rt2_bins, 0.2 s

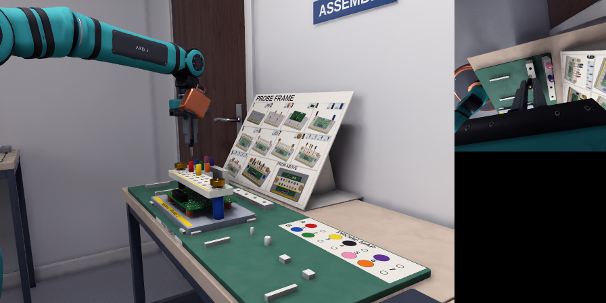R 636 234 138, 0 -1 -100, 100 -7 0, 11. Camera 178 -729 265, 51 84 -16, 85 -52 -3

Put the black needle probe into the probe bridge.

0 116 98 137 128 128 128 254
